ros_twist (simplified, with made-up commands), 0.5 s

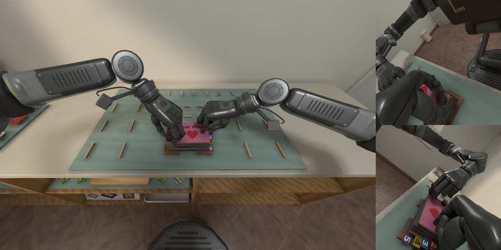R 463 -57 75, 0 37 -93, -1 93 37, 0, tips 21 44 80, 17 51 125, 6 43 74, -10 40 66, -22 39 60. L 436 63 82, 0 0 -100, 47 88 0, 30, tips 16 -24 124, 24 -69 125, 6 -70 125, -10 -40 65, -21 -39 59. Base. Head 0 36. Camera 188 -1 419, 66 0 -75, 0 -100 0

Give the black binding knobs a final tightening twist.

right_twist: {linear: {x: 0.000, y: 0.000, z: 0.000}, angular: {x: 0.00, y: 0.00, z: 0.00}}
right_gripper: {position: 0.000}
right_thumb: {thumb_x: 0.000, thumb_y: 0.000, thumb_z: 0.000}
right_index: {index_x: 0.000, index_y: 0.000, index_z: 0.000}
right_middle: {middle_x: 0.000, middle_y: 0.000, middle_z: 0.000}
right_ring: {ring_x: 0.000, ring_y: 0.000, ring_z: 0.000}
right_little: {little_x: 0.000, little_y: 0.000, little_z: 0.000}
left_twist: {linear: {x: 0.000, y: 0.000, z: -0.002}, angular: {x: 0.00, y: 0.00, z: 0.00}}
left_gripper: {position: 0.020}
left_thumb: {thumb_x: -0.001, thumb_y: -0.010, thumb_z: 0.001}
left_index: {index_x: 0.000, index_y: 0.010, index_z: 0.002}
left_middle: {middle_x: 0.000, middle_y: 0.014, middle_z: 0.000}
left_ring: {ring_x: 0.000, ring_y: 0.000, ring_z: 0.000}
left_little: {little_x: 0.000, little_y: 0.000, little_z: 0.000}
cmd_vel: {linear: {x: 0.000, y: 0.000}, angular: {z: 0.000}}
head: {pan: 0.00, tilt: 0.00}
